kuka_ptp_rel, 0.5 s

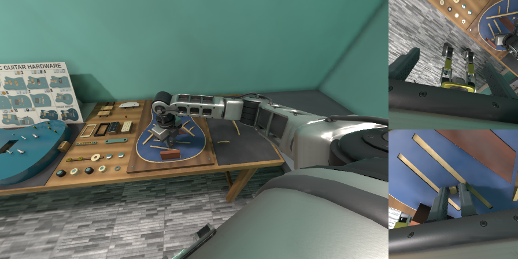R joints 60 31 -71 91 -116 92 35, 462 -133 36, 0 0 -100, 35 -94 0, 20. L joints 148 15 -132 58 146 -106 30, 458 159 497, 0 0 -100, 0 -100 0, 110. Torso joints 419. Base. Head -31 46. Camera 109 -41 491, 59 -35 -72, -51 -86 0

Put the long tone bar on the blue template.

R: PTP_REL {A1 1.50, A2 8.31, A3 4.00, A4 6.58, A5 4.21, A6 3.77, A7 3.52}
L: PTP_REL {A1 0.00, A2 -0.05, A3 0.01, A4 -0.02, A5 0.01, A6 -0.01, A7 0.03}
